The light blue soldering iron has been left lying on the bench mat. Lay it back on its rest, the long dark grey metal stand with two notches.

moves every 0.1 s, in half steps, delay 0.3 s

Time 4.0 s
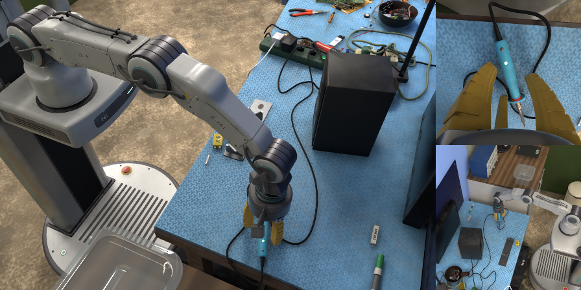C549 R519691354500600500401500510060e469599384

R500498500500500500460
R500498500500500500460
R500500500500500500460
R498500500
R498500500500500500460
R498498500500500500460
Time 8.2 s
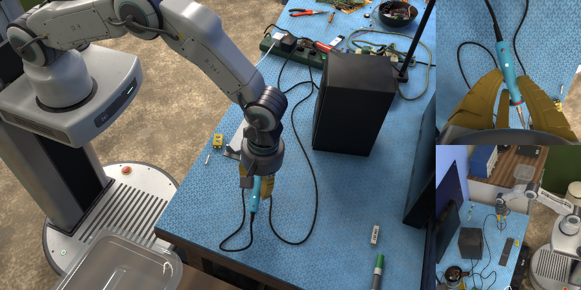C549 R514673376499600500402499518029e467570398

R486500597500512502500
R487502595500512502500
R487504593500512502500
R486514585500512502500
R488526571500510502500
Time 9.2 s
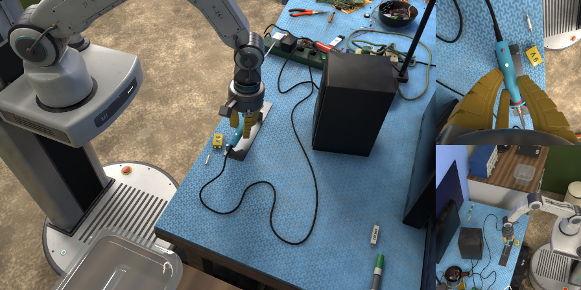C549 R508679422496600500408496539029e470566424

hold
R500512500500500498500
R502524502
R500528502500500498500
R500522500
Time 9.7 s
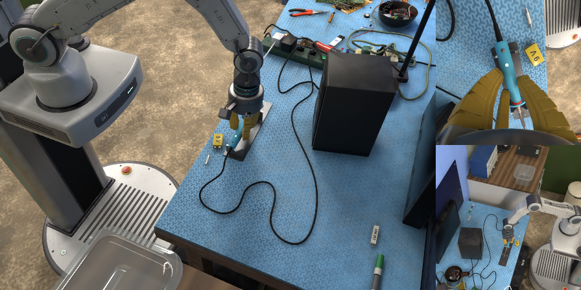C549 R508682423497600500408497540029e471567424

R498518500
R500516500
hold
hold
R500502498500500498524
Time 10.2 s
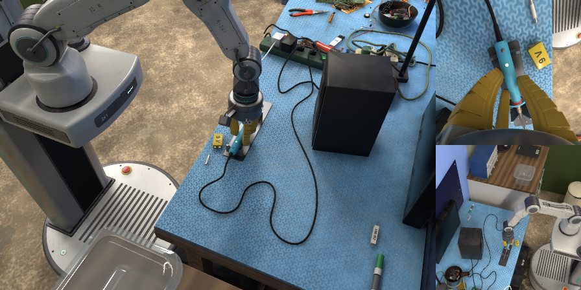C549 R508688423498600500408498540029e473571424

hold
hold
hold
hold
R498500498
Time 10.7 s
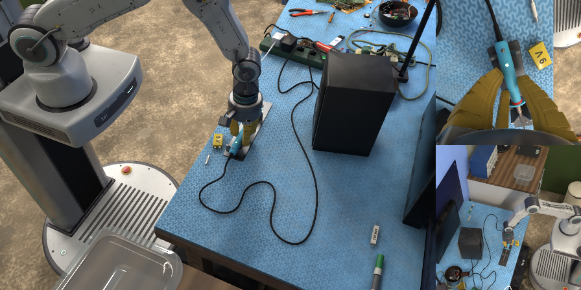C549 R508688423498600500408499540035e473571424

hold
hold
R498494500
R500476500
R500454498500500500508
R498438498
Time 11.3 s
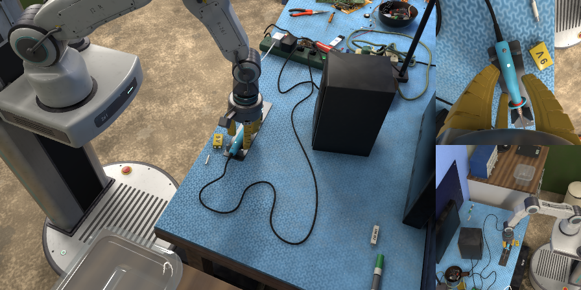C549 R508689423499600500408499540049e473571424

R498434498500500500517
R500434500
R500438500500500502521
R498452500
R500468498
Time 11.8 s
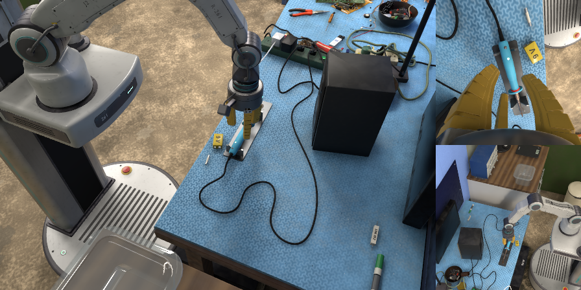C549 R509675423499600500408499540053e467560425

R500484498
hold
hold
hold
hold
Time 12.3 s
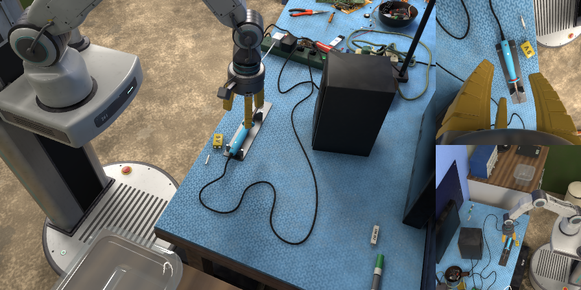C549 R509665423498600500408498540072e464556425

hold
hold
hold
hold
hold
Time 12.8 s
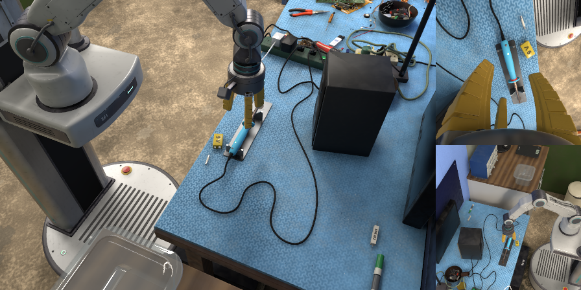C549 R509665423498600500408498540072e464556425

hold
hold
hold
hold
hold
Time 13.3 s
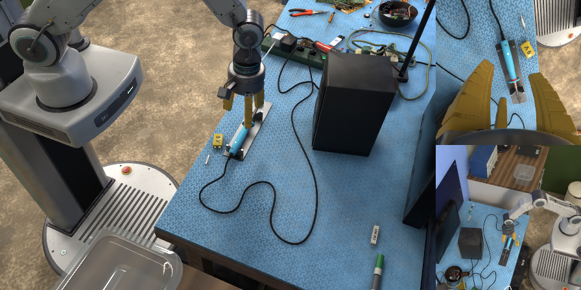C549 R509665423498600500408498540072e464556425

done
